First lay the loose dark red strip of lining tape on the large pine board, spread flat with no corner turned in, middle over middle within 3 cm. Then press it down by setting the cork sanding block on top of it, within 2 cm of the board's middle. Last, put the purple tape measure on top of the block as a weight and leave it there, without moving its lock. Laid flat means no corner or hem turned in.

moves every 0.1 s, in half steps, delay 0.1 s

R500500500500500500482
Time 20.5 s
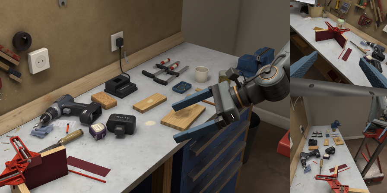C530 R520649476414551508504489599128e655563526

R480506505500504496500
R448516511499512489464
R414530519499518483500
R396538528499522478460
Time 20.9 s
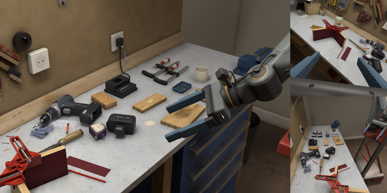C530 R510652478419556514510489599094e646562519

R388544534496524477480
R388548538494522477481
R392552543493520479500
R395554545492518482500
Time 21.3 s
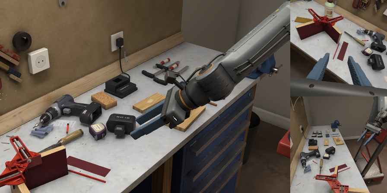C530 R487662485433570524524490597057e622565508

R401562547490518483500
R404568550489516485500
R411576551490514487500
R417582553488514488500
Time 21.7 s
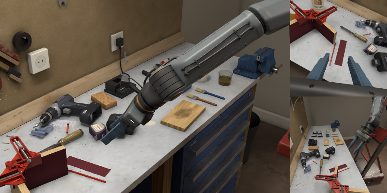C530 R467677496445579526534494594057e598573504

R427584551489512490500
R435586550490510492500
R449578543491508495500
R461562535492506497500
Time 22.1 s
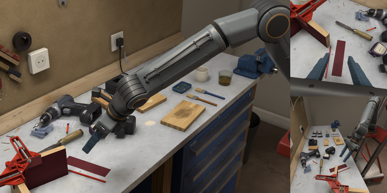C530 R454694506453585523542498591057e580584506

R477538522495504498500
R489516509
R498502501
hold
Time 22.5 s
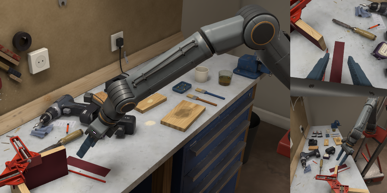C530 R450699509454586522543500590057e575588507

hold
R501514502
R497534503
R492554506
R489562505500498500500
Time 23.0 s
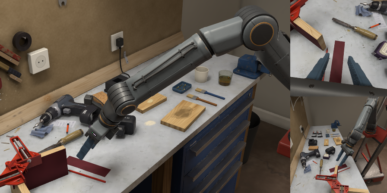C530 R450704509454586522543500590057e573590507

R491560504
R493552503
R495538502
R496528502
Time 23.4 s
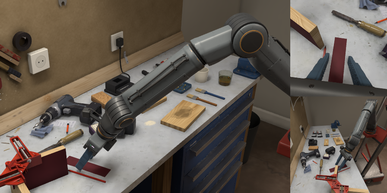C530 R448715510454586522543500590057e568595507

R496526502
hold
hold
R496516502
R496506502498500501468
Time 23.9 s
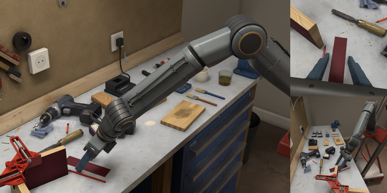C530 R448715510454586522543499590057e568595507

hold
R496504502
hold
hold
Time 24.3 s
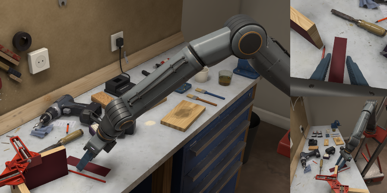C530 R448715511454586522543500590026e568595507

hold
R498502496
R498486496
R499468498
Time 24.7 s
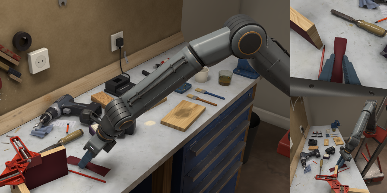C530 R448715510454586522543500590025e568594507

R500448500
R500444500
R500460500
hold
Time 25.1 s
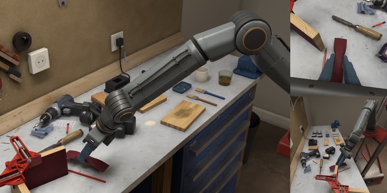C530 R448705510453586522543500590025e572591507

hold
hold
R504466505
R513434514499504498500
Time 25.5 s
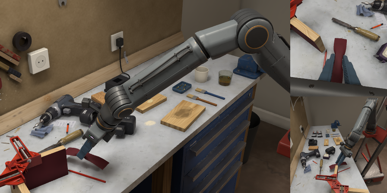C530 R448703510454586522543500590025e573590508

R533426538494514496500
R550448561493524494500
R562470573490532493500
R563490570490536493500
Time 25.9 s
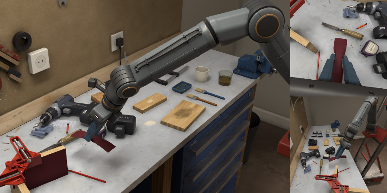C530 R459691523461589524559504581025e581582512

R559500572492536493500
R560502569492536493500
R560502569492538493500
R561500571494538492500
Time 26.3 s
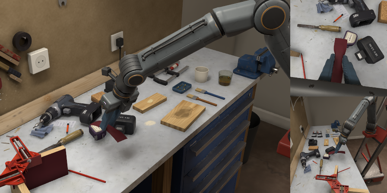C530 R470691536470591528576505565025e586579517

R562502568497538493500
R563500566498538495500
R566500562498538495500
R568502563498538495500
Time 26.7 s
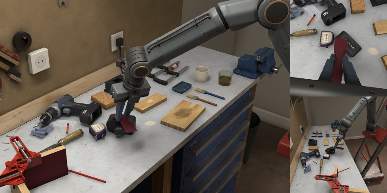C530 R483691550482593531591503542025e590576521

R569500561499538494500
R572500557500538496500
R573500555502538495500
R577498553503538497500
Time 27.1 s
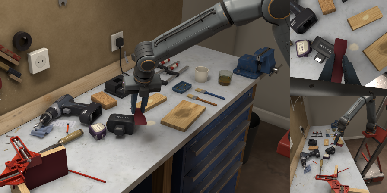C530 R498691562494594534599501515025e595574524

R576502551503538497500
R578500550505538496500
R578500550505538496500
R577500548506538495500
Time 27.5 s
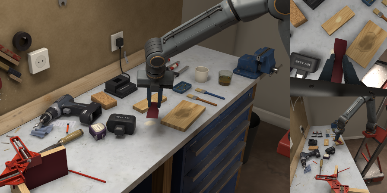C530 R514691572505593537599499488025e600572527

R578498550507538497500
R575502549509538496500
R579504552509538496500
R578514550510536498500
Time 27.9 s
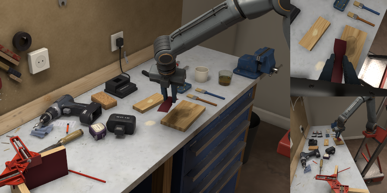C530 R530691583518591539592499461025e604570529

R574538547510530498500
R560560541507520497500
R538572526504512498500
R519568513
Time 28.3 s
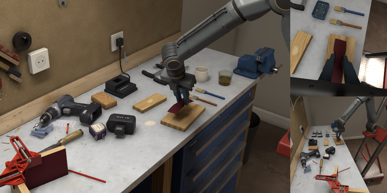C530 R543702591525589539585500447025e602572534

R503554503
R500538500
R500518500
hold
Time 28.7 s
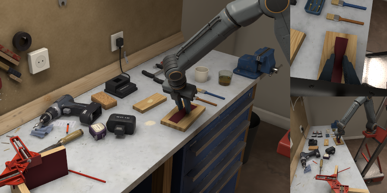C530 R544710591525588540584500446025e597574536

hold
R500502500500500500535
hold
hold
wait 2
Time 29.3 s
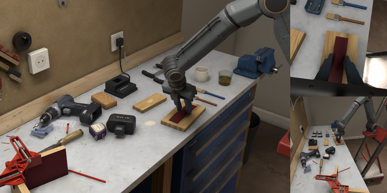C530 R544710591525588540584500446057e597574536

hold
R500486500
R498454501
R486424504500496500500
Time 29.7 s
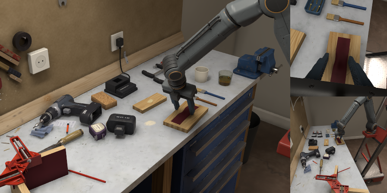C530 R543707592525588540584500446060e599573535

R465414509498490501500
R437426516496478500505
R411452523492462501500
R394476528492452501509
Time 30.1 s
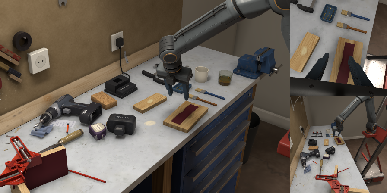C530 R531692594518590540592499460064e602572534

R388490529493446503500
R385498528495444504505
R386500530497444503500
R384502531500444504505
